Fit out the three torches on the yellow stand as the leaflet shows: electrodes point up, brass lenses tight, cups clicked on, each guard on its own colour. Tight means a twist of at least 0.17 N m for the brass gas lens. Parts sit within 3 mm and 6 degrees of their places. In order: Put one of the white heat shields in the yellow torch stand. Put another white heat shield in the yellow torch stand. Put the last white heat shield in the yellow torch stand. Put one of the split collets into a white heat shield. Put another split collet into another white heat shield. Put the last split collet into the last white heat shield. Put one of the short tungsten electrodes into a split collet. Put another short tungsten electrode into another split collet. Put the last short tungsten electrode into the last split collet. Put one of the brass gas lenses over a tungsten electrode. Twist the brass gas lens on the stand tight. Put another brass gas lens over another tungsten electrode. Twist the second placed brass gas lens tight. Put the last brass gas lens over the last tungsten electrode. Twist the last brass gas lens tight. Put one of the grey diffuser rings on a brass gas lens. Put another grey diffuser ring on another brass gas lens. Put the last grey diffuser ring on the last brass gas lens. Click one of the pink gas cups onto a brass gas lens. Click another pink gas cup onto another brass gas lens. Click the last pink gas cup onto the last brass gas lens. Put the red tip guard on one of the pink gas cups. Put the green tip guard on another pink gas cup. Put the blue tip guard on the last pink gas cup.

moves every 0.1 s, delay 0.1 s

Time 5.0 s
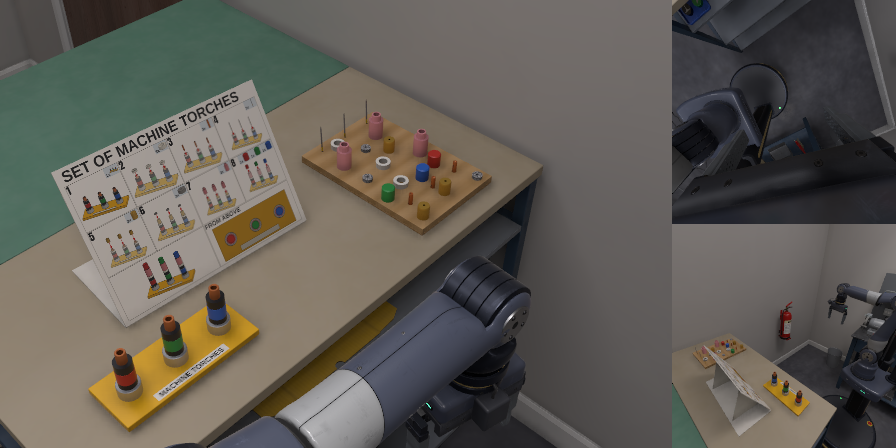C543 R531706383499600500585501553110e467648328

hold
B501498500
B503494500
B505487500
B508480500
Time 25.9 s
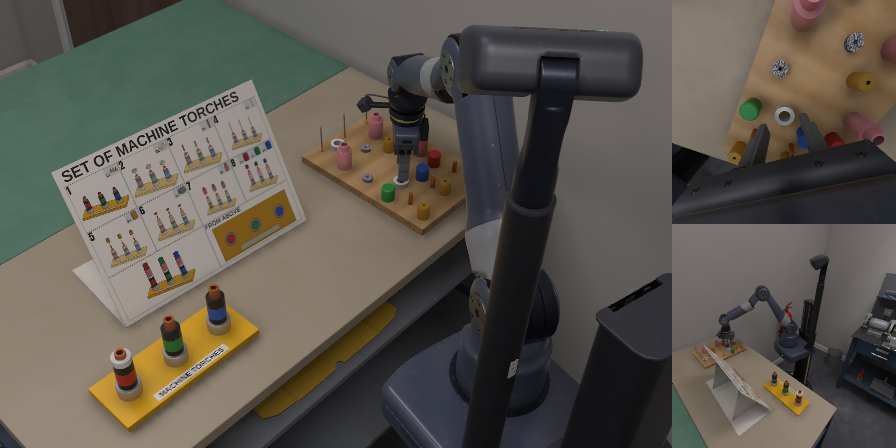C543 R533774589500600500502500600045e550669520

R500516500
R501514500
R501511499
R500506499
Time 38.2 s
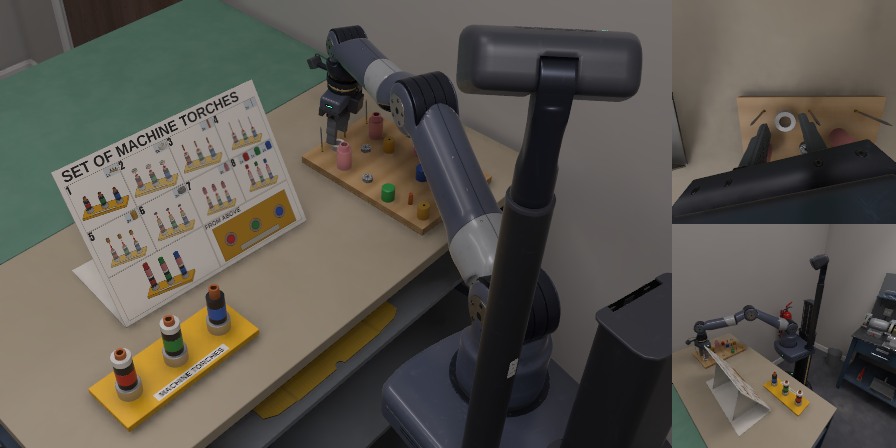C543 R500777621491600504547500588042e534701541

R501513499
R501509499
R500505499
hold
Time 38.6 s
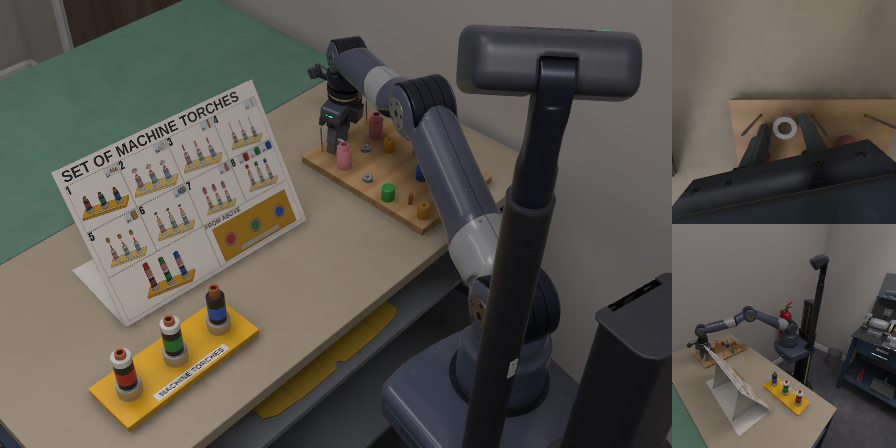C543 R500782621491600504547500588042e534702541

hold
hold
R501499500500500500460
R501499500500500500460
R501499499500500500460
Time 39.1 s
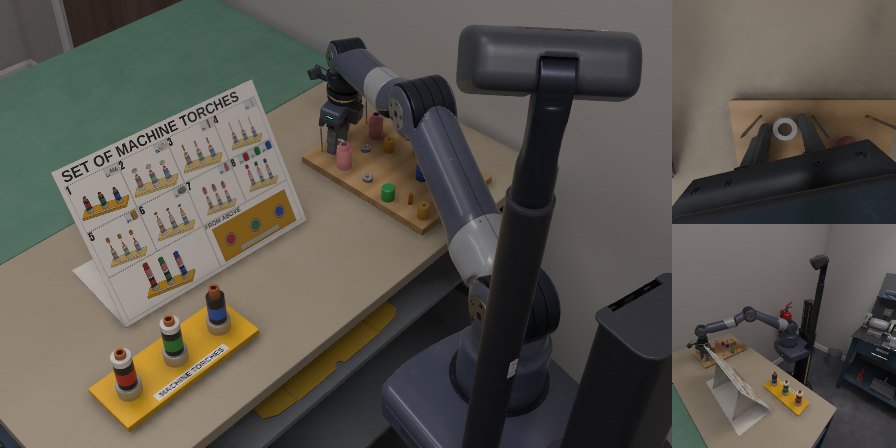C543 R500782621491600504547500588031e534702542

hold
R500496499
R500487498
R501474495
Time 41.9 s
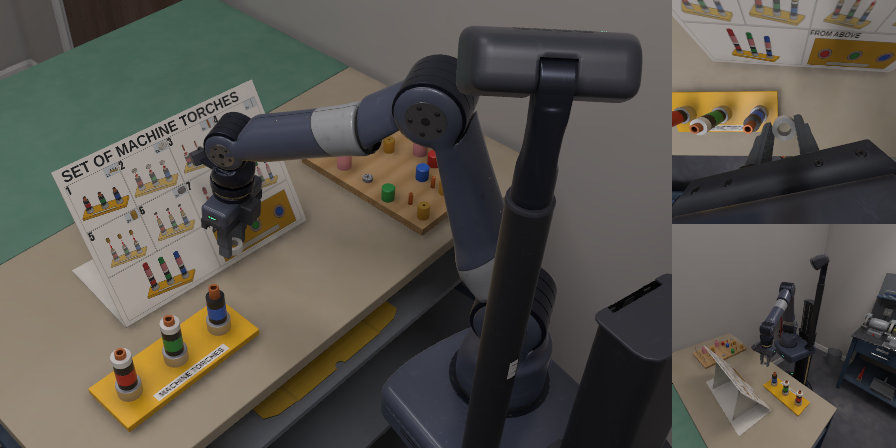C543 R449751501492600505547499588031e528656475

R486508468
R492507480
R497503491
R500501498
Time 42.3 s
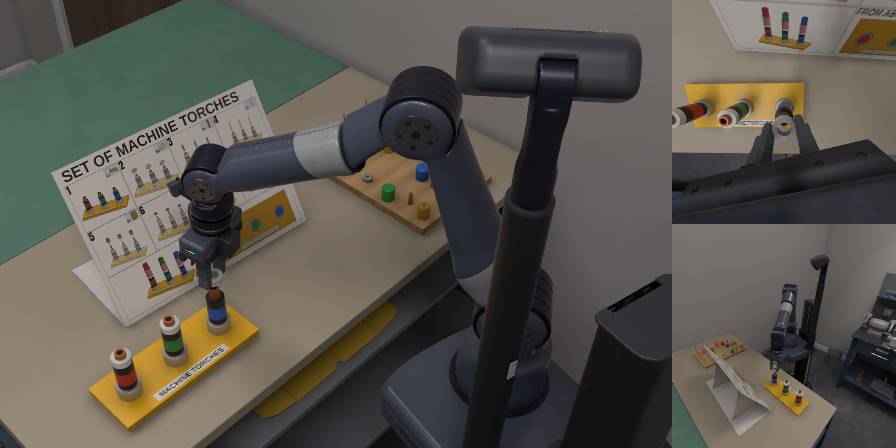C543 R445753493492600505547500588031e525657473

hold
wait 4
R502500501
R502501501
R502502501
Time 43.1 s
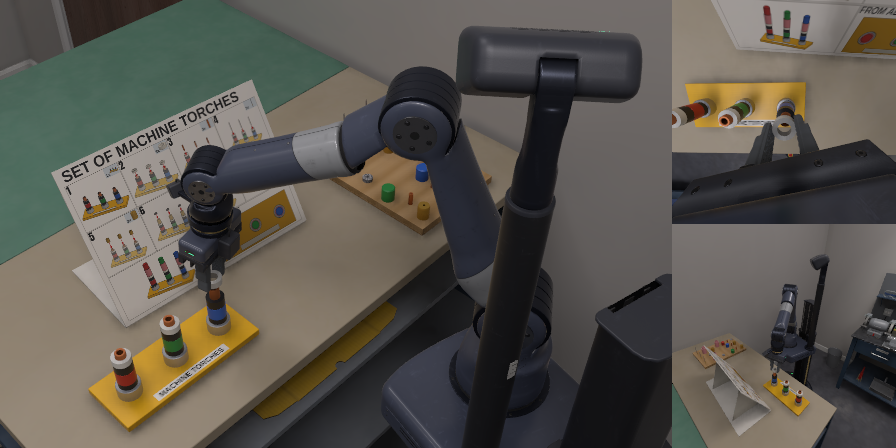C543 R445754493492600505547500588031e524657473

R501504501
R501505501
R501505501
R502505500
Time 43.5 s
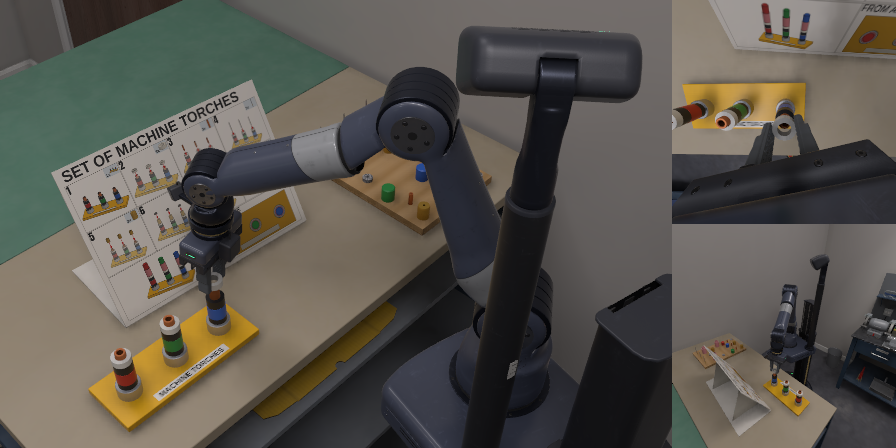C543 R445756494492600505547500588031e523657473

R502504500
R501503500
R501504500
R501507500
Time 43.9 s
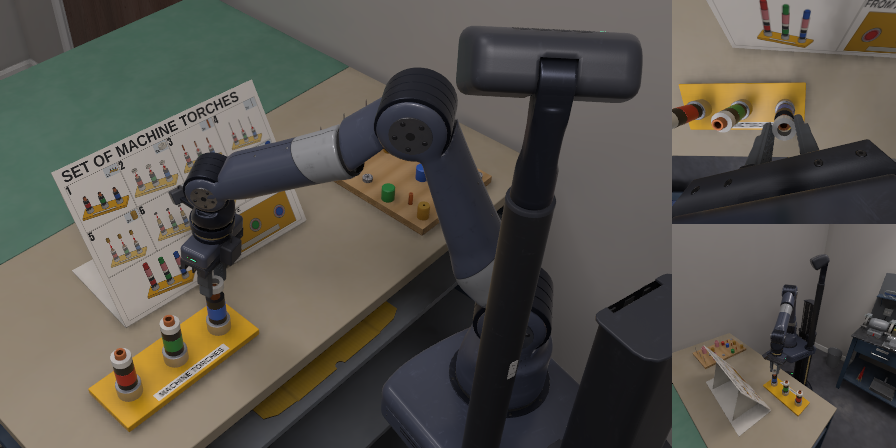C543 R446757494491600505547500588031e523657473

R501509500
R500499501
R501495501
hold
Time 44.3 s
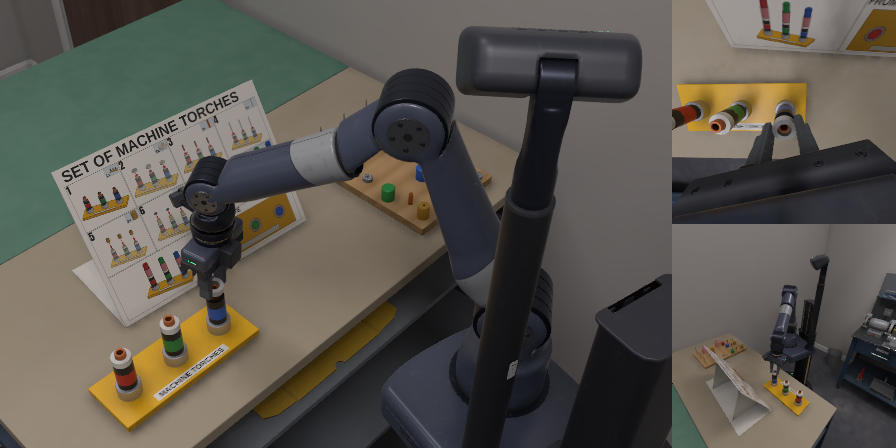C543 R445757494492600505547500588030e523658473

hold
R501499500
R501498500
R501497500
R501497500
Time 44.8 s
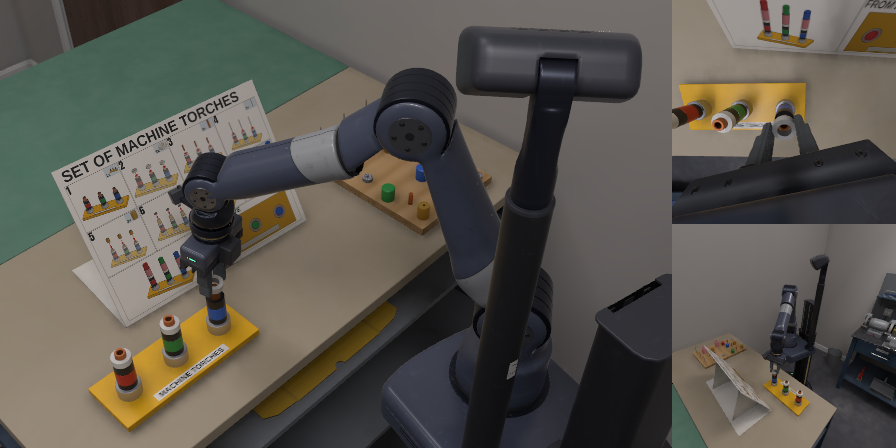C543 R445757494492600505547500588030e523658473

hold
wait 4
R501500500
R501503500
R501505500
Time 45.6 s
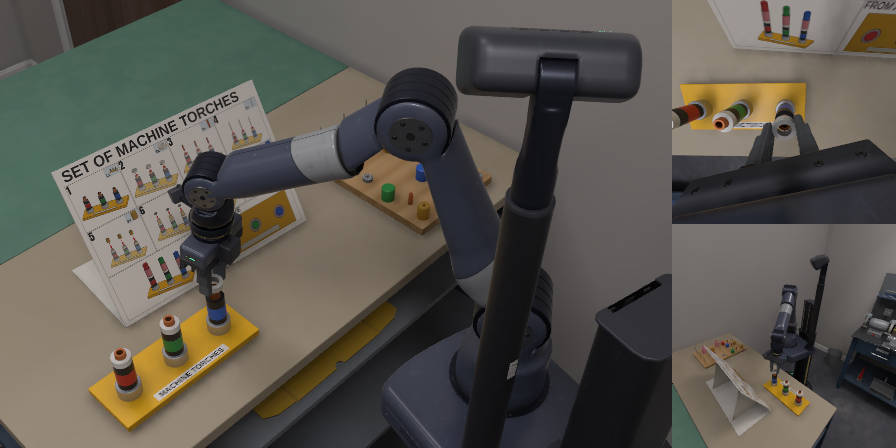C543 R445757494492600505547500588030e523658473

R502505501
R502504501
R501505500
R501505500
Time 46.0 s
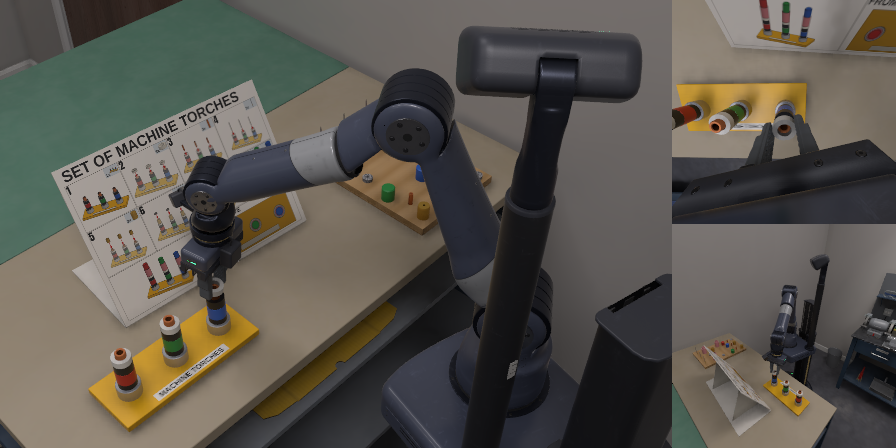C543 R445759494491600505547500588030e522658473

R502506500
R502508500
R502507500500500500500
hold
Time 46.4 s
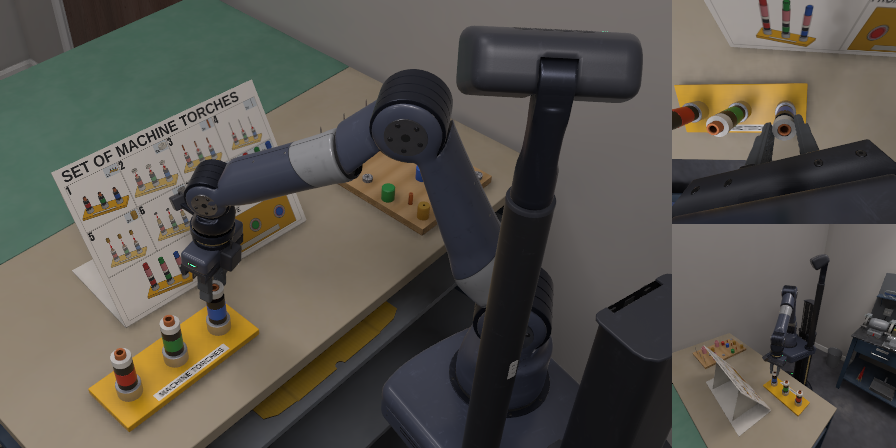C543 R445762494491600505547500588030e521659474

hold
R502499500500500500512
hold
hold
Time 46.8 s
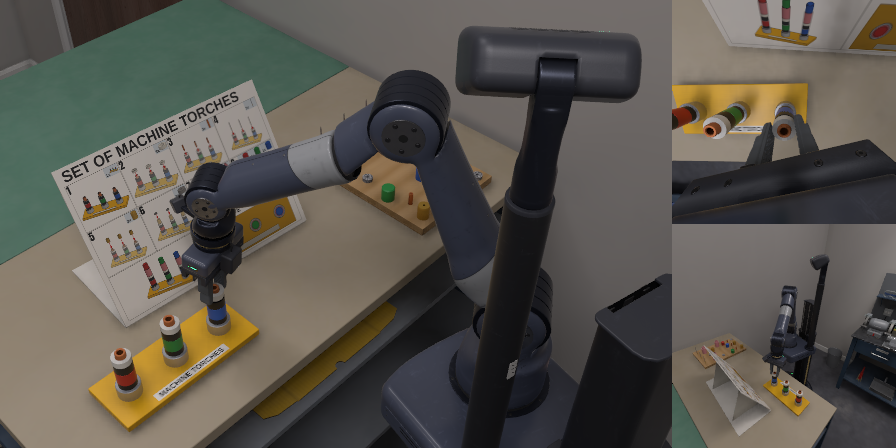C543 R445762494491600505547500588042e521659474

hold
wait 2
R501498500
R501491501
R504483502
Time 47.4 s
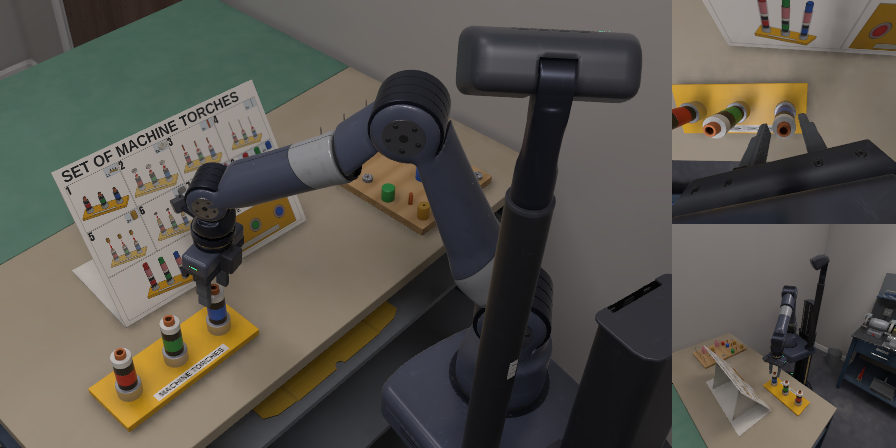C543 R445761494491600505547500588042e522658473

R517481510500502500500
R530484518500504500500
R541490525499507499500
R546496530499510499500
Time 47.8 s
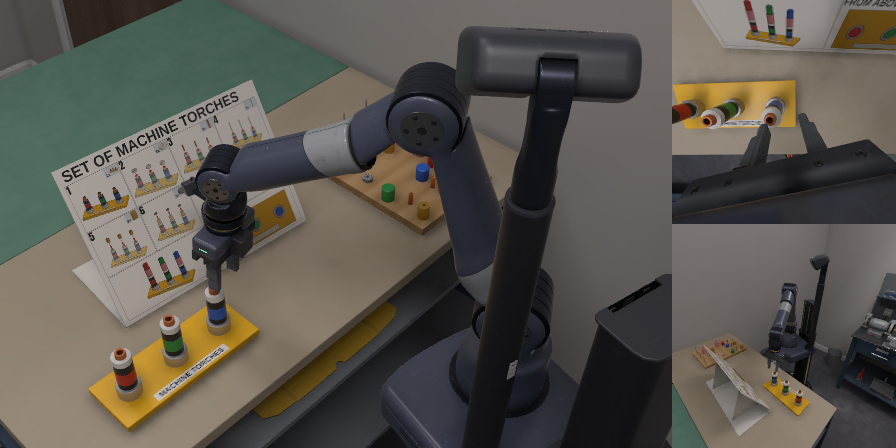C543 R457754501492600505552500585042e532654474

R546501531499511499500
R547503532500511498500
R547504534500511498500
R545506534499511498500
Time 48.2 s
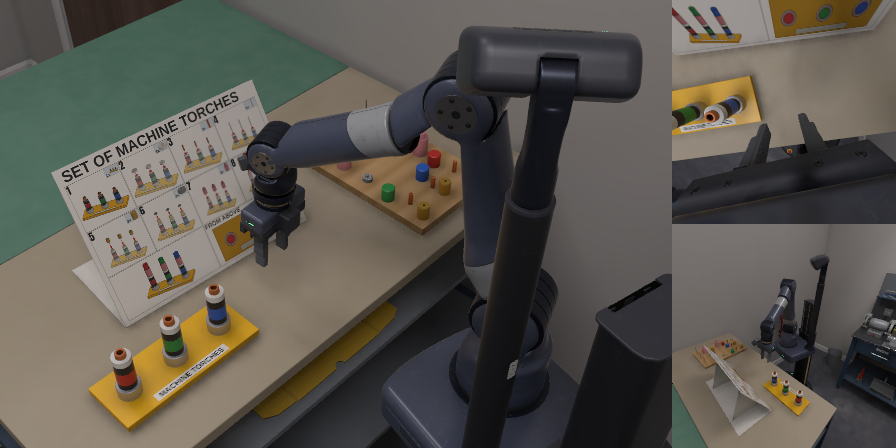C543 R474755512494600505564500577042e543651476

R545507535499511498500
R543507536500511499500
R542508537500511499500
R542509538499511498500
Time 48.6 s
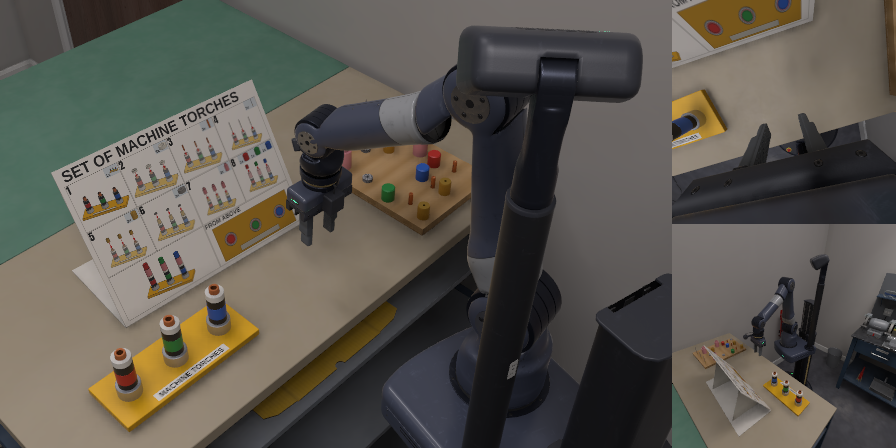C543 R494758528496600504576501565042e548650479

R541510539499511498500
R540510540499511499500
R538510540500511499500
R537511540500510498500
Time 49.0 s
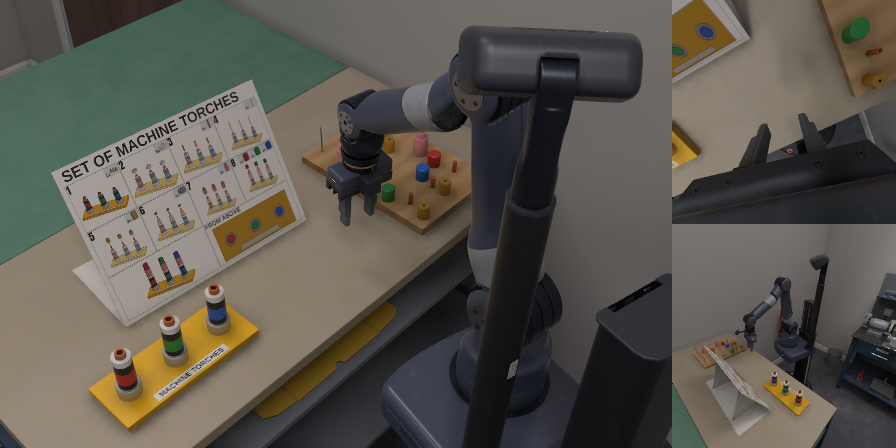C543 R512762544498600502586501551042e549652488

R536512541499510498500
R535513542499510499500
R534514542500509499500
R532514540500507499500
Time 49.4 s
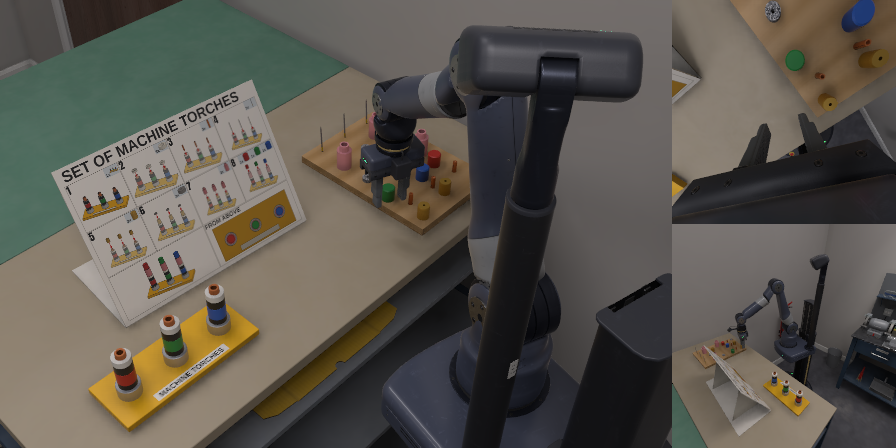C543 R527768562499600500593501538042e551656501

R524513532
R514511520
R506506509
R502503503
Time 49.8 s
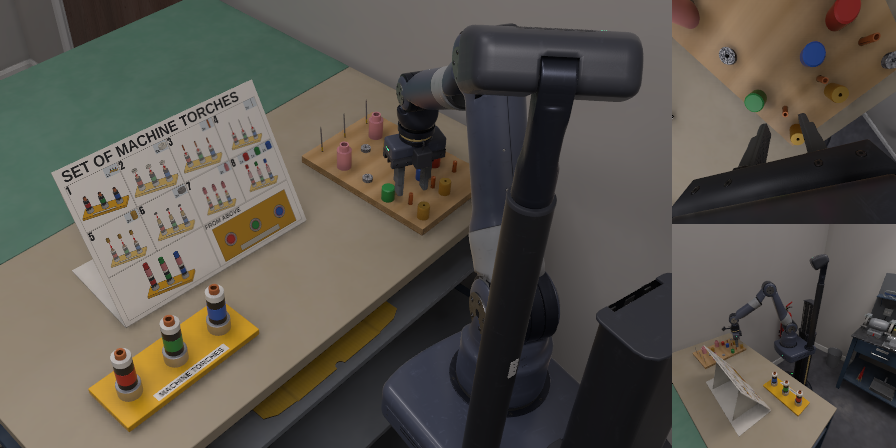C543 R537773573500600500594500534042e552661509

hold
hold
hold
R500501500500501500479
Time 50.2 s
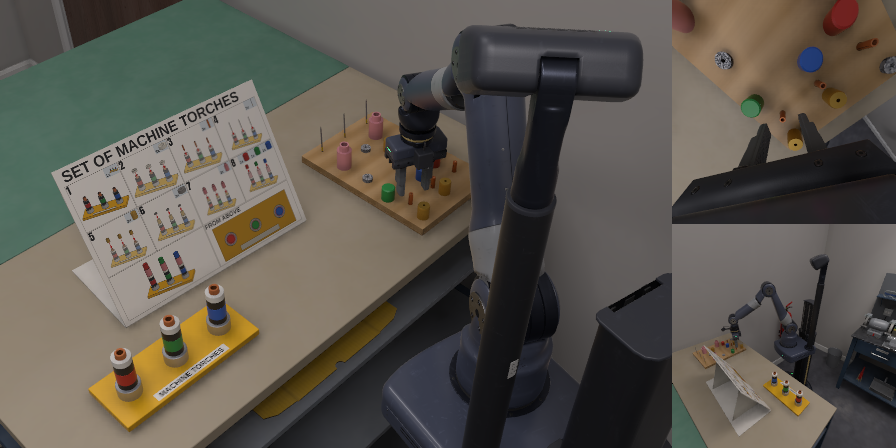C543 R537773574500600500594500534042e552661510

R499505502
R499509503
R500511501
R500509500
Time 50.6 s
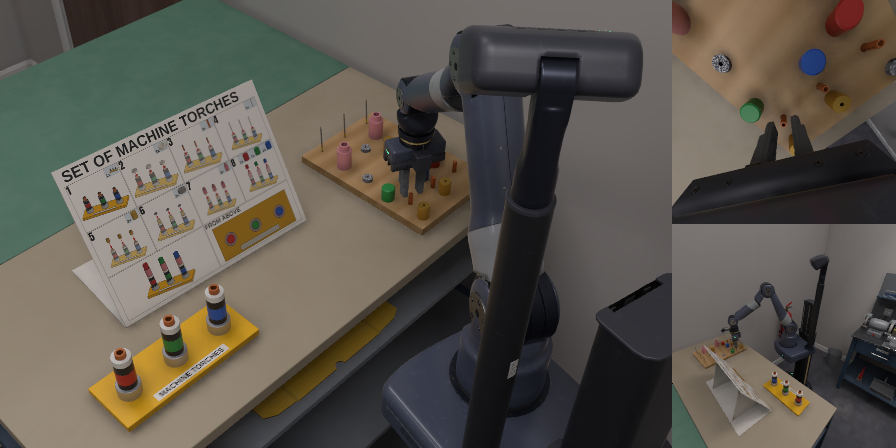C543 R536777575500600500594500533021e552662512

R500507499
R500504499
hold
hold
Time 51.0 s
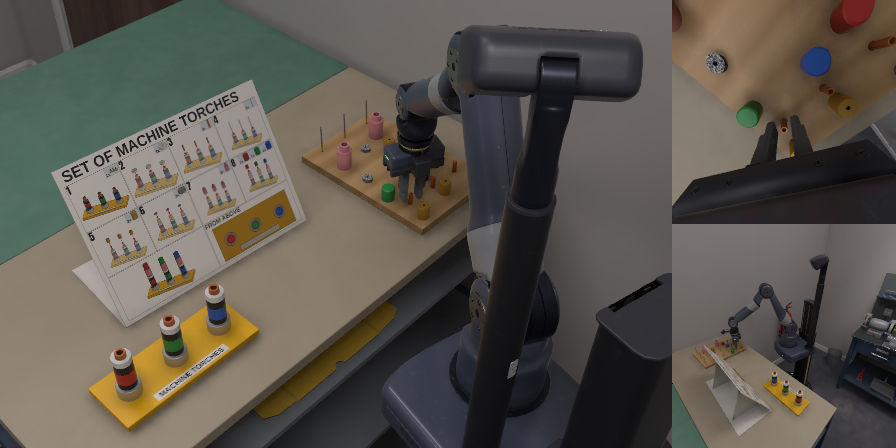C543 R536779575500600500594500533021e551663513

hold
R501500500500500500479
hold
hold
hold
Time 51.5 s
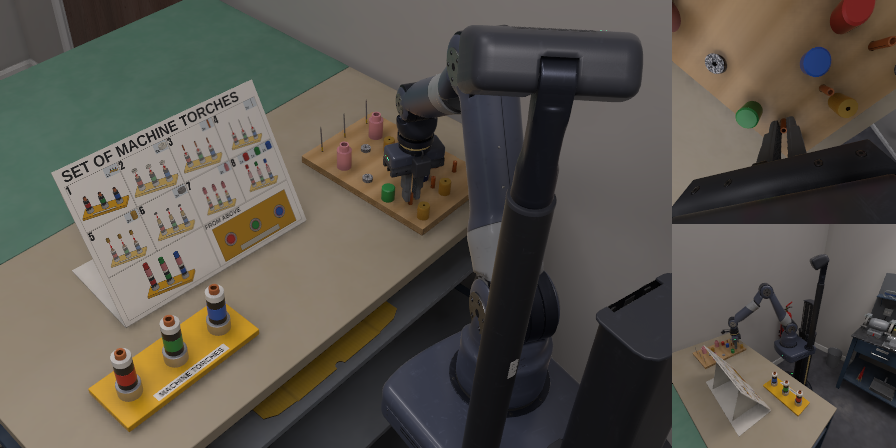C543 R536779575500600500594500533008e551663513

hold
hold
R500495499
R500489499
R498484496
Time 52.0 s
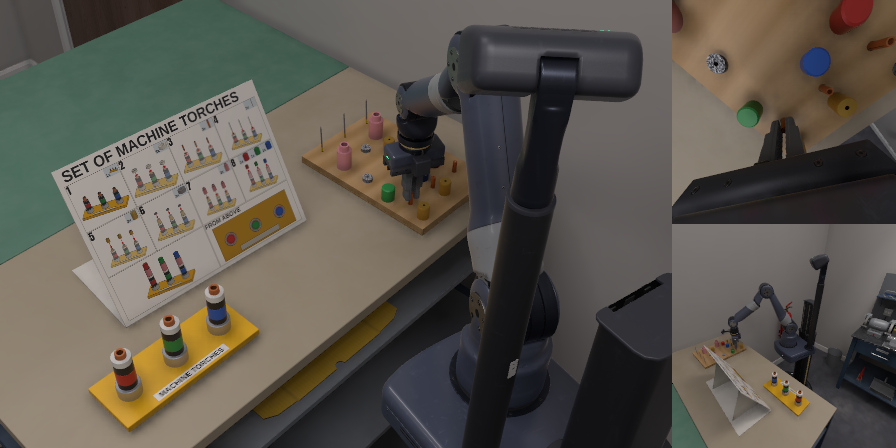C543 R536777575500600500594500533008e551662512

R493484490
R485484479500498500500
R476485468500494500500
R470486462500492500500
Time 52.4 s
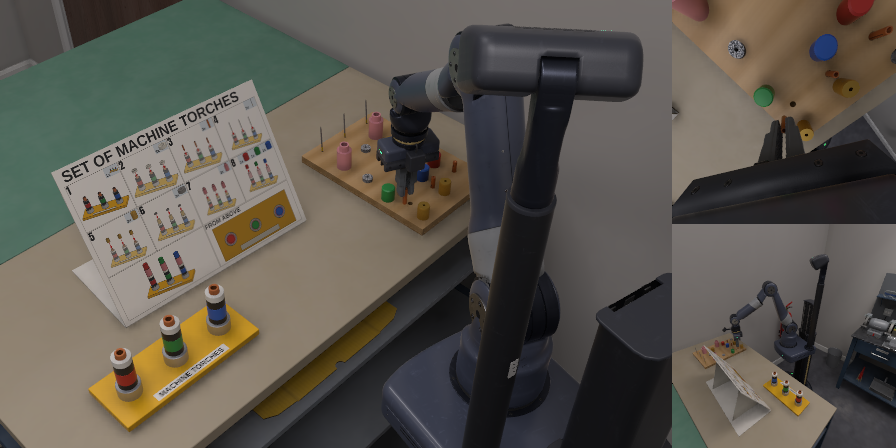C543 R529770566501600500593499537008e550658504

R467487459500491501500
R467488459500490501500
R467489460499491500500
R466489460499491500500
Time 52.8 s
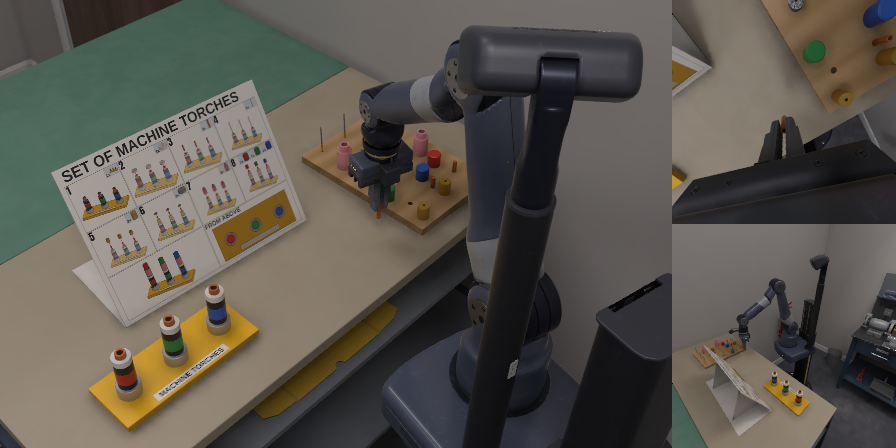C543 R512764547501600501586499551008e548653491

R467489461499490501500
R466489461499490501500
R465490462500491501500
R464490462500491500500
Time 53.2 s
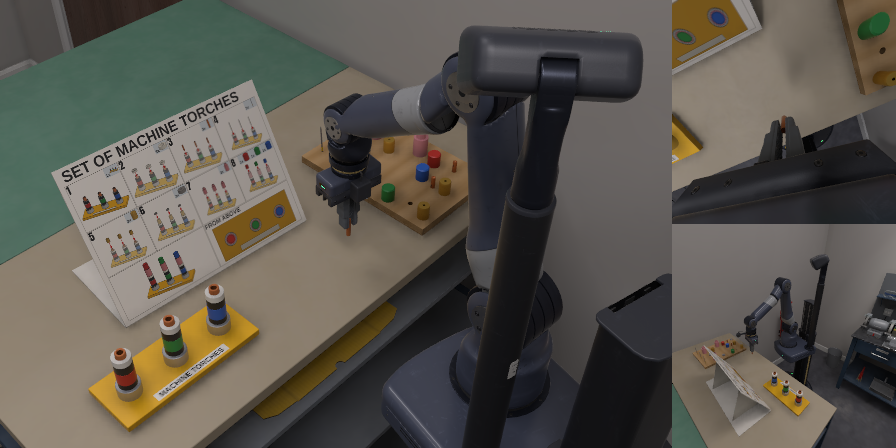C543 R499760532500600501579499561008e546651482

R464490462499490500500
R463490463499490501500
R462490463499490501500
R463491464499491500500
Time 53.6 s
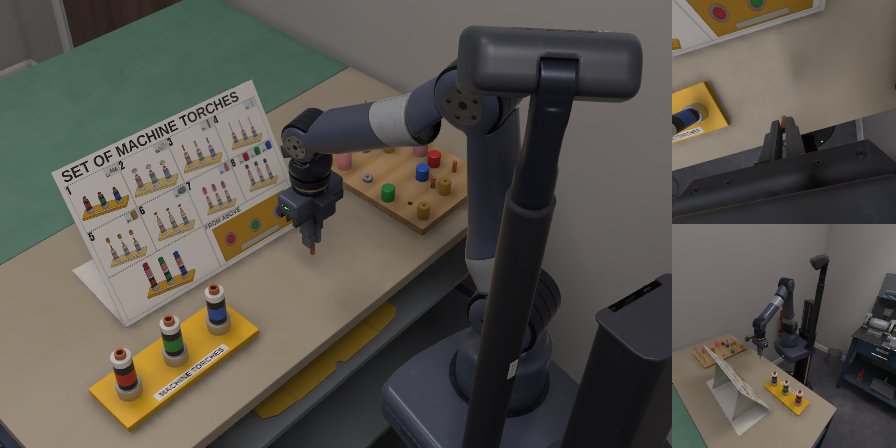C543 R482756516500600501569499572008e542651477

R462492465499491500500
R461491465500490501500
R462491465500490501500
R461491464499490501500
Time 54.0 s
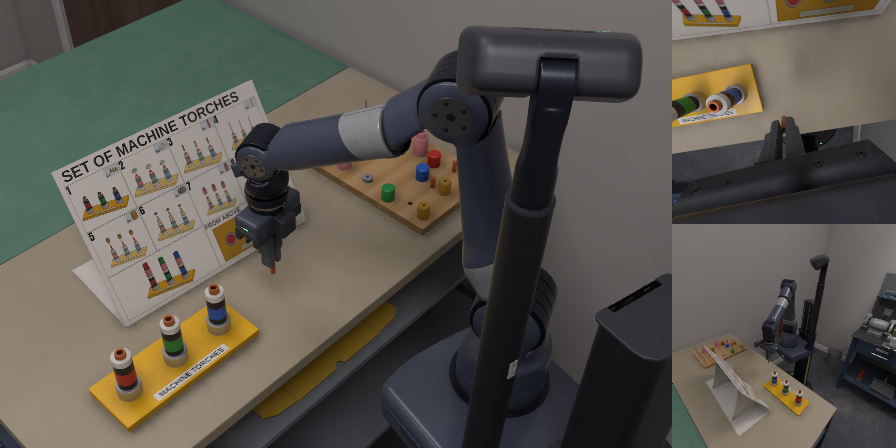C543 R465752500500600501558499582008e535653474

R461492466499491500500
R461492467499491500500
R461493467500491501500
R459493466500490501500
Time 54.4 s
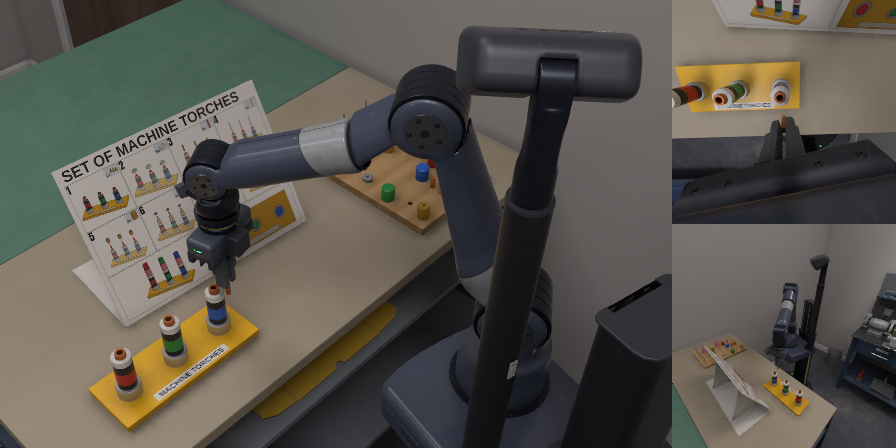C543 R447749485500600501546499589008e524657471

R459493467499490500500
R459493468499491500500
R459494467500491501500
R459496468500492501500
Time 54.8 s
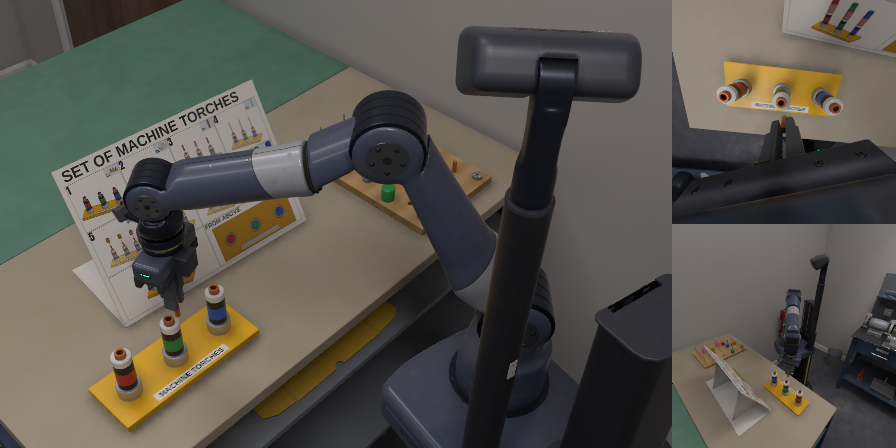C543 R429747471500600500532499595008e511665466

R460498470500495501500
R466501475500497501500
R477505483
R488505491499500500500
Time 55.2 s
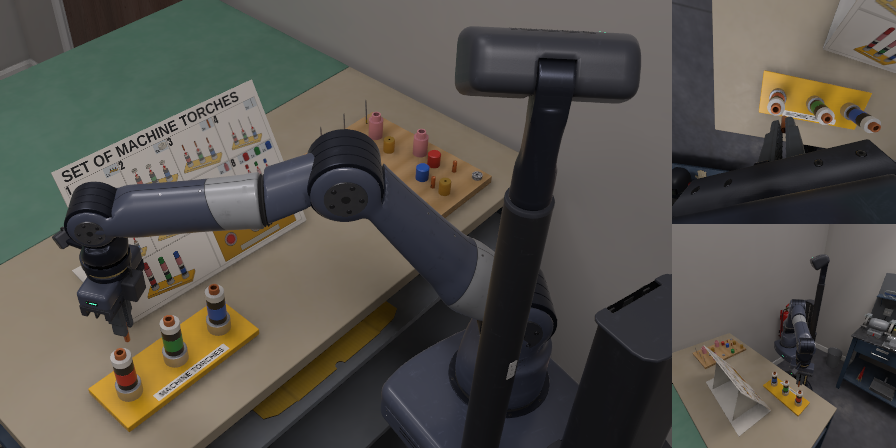C543 R414747460500600501527499596008e498675461

R496503496
hold
hold
hold
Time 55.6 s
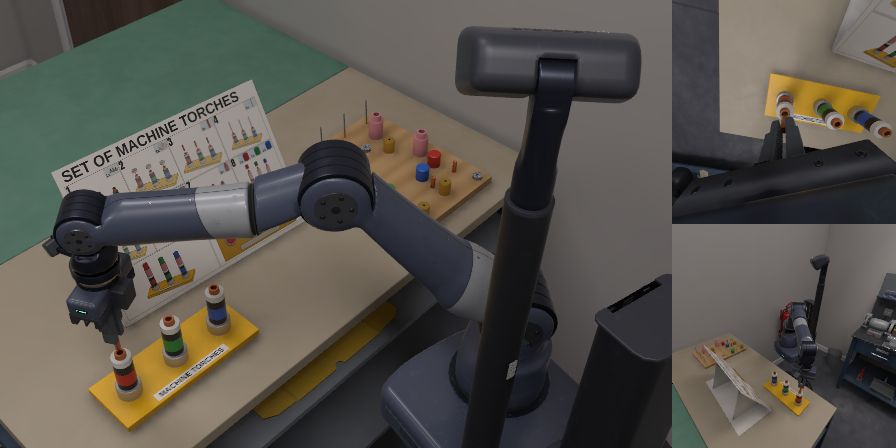C543 R413748459500600500527500596008e497677461

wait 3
R501500501
R501502501
R502503501
R502504501
R501504501
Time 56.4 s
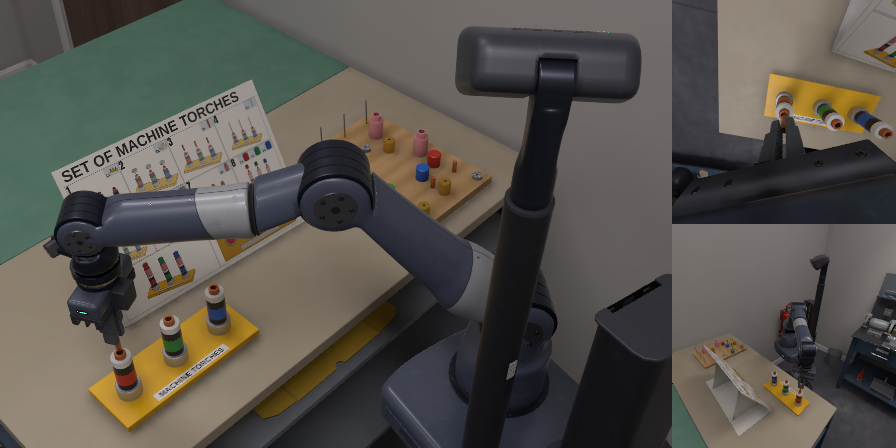C543 R413750460500600500527500596008e497677461

R501504500
R501504500
R501504500
R501505500
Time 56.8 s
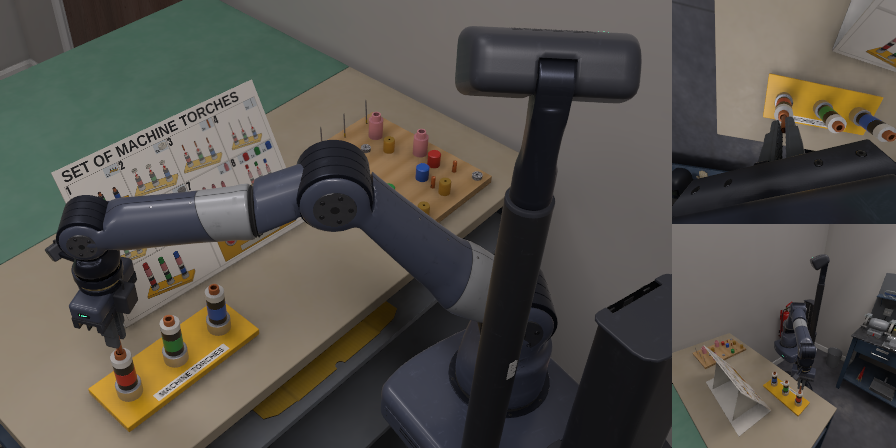C543 R413752459500600500527500596008e496677461

R502505500
R502505500
R502505500
R501505500
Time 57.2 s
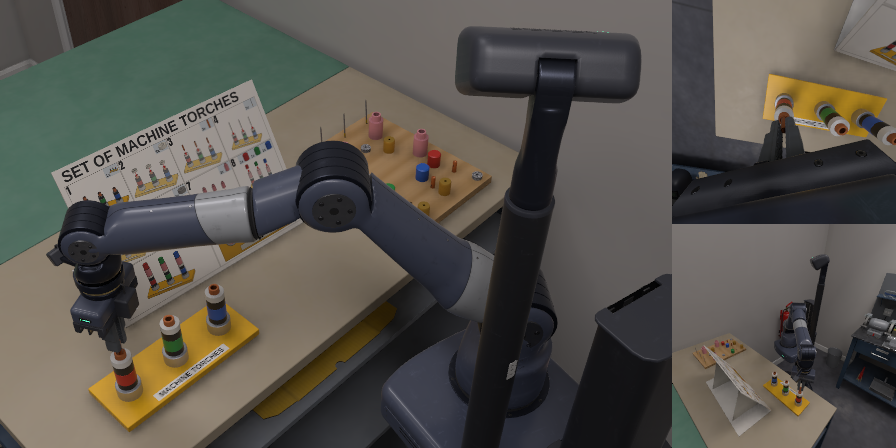C543 R413755459500600500527500596008e496678461

R501505500
R501505500
R502504500
R502503501
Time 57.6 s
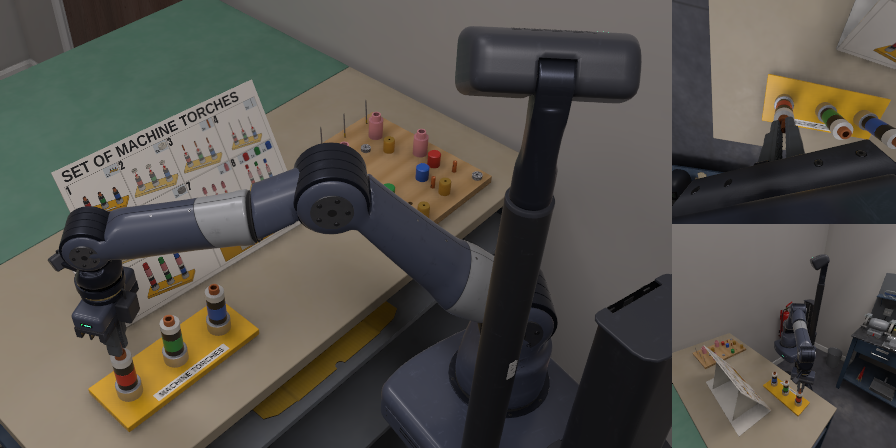C543 R413757459500600500527500596008e496678461

hold
hold
hold
R502500500500500500513
hold
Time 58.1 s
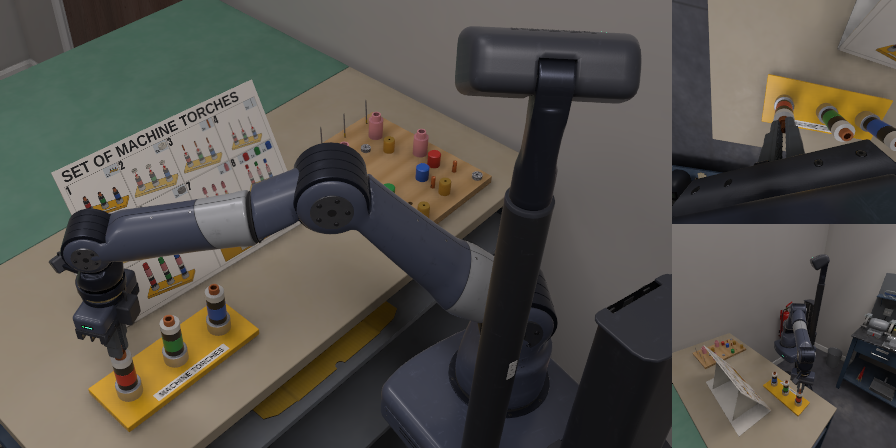C543 R413757459500600500527500596008e496678461

hold
hold
hold
hold
R501494501
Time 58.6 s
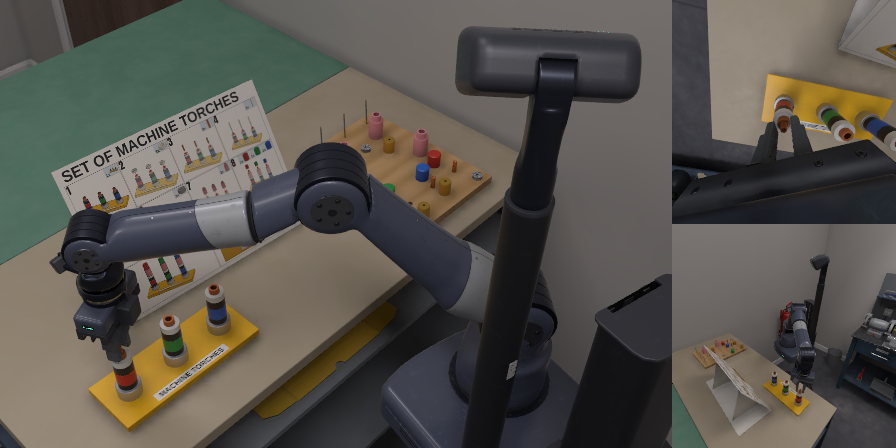C543 R413758459500600500527500596021e496678461

R502485502
R509478508
R521475519500501500500
R531478529500502500500
